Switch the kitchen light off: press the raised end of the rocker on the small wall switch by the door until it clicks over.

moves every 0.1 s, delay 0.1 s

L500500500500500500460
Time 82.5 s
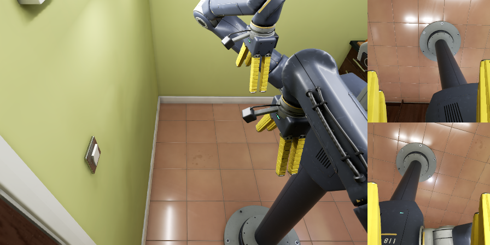C547 R552613402500600500487500599110e525591475 L559626341500600500487500599110e579587260

L493500501500500502460
L483501502500501504460
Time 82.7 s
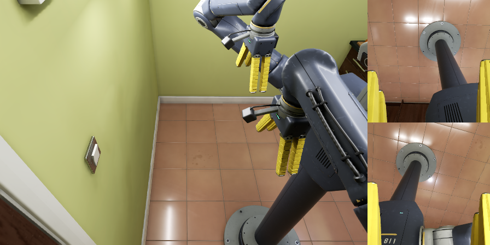C547 R552613402500600500487500599110e525591475 L558626341499600500487500599108e579587260

L472502504500502507460
L462502505500502510460
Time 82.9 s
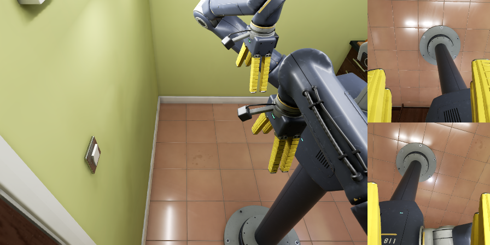C547 R552613402500600500487500599110e525591475 L552626342494600500488499599085e578587261

L456502506500503512460
L452502506500503513460
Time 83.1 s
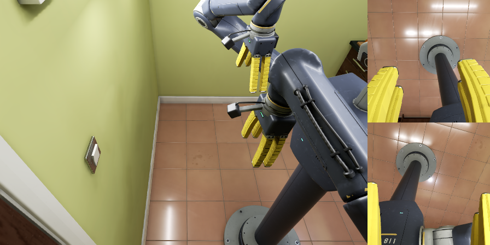C547 R552613402500600500487500599110e525591475 L542626343486599500490498600058e576586263

L450502506500503514460
L449503507500503514460
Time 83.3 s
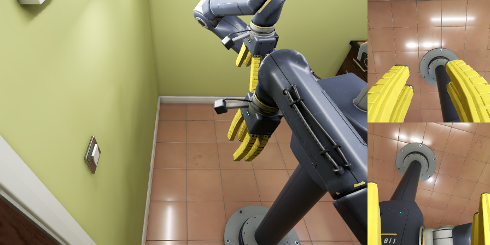C547 R552613402500600500487500599110e525591475 L534627344479598501492498600038e575587264

L449503507500503515469
L449503507500503515500e486511508
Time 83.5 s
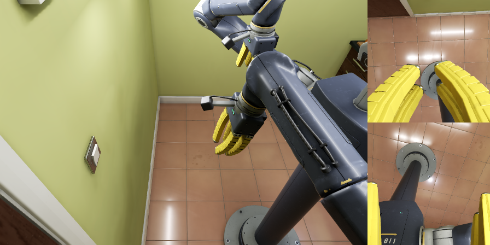C547 R552613402500600500487500599110e525591475 L520628346467594501495497600004e572588267

L449504507500503514500e485513509
L449505507500503514500e485514509
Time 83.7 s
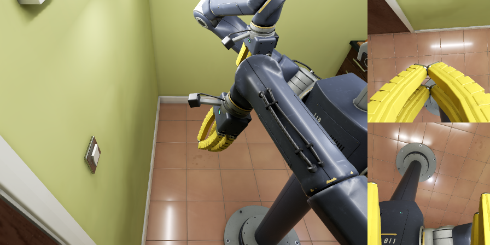C547 R552613402500600500487500599110e525591475 L509629348458591502498497600000e568591269

L449504506500503515500e486515508
L449505506500503515500e485517508
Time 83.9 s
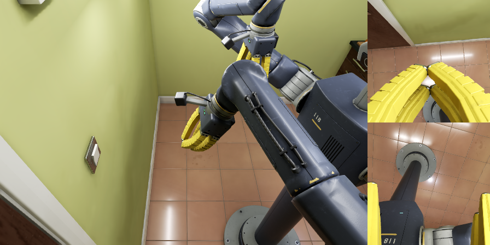C547 R552613402500600500487500599110e525591475 L501629349451587503500497600000e567592270

L450506506500503514500e485519508
L450507507500503515500e484521508
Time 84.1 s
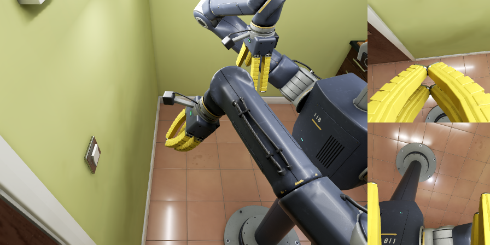C547 R552613402500600500487500599110e525591475 L487631351441581504503497600000e562598273

L450508507500503515500e484523508
L450509507500503515500e484525509
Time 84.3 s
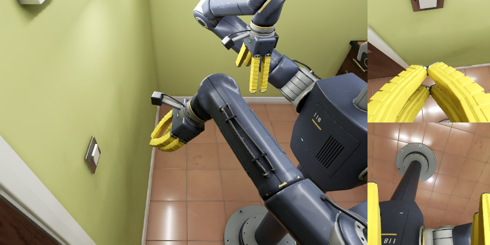C547 R552613402500600500487500599110e525591475 L476633353433574505506498600000e558603275

L453511506500503514500e485526508
L458512505500503512500e486526507
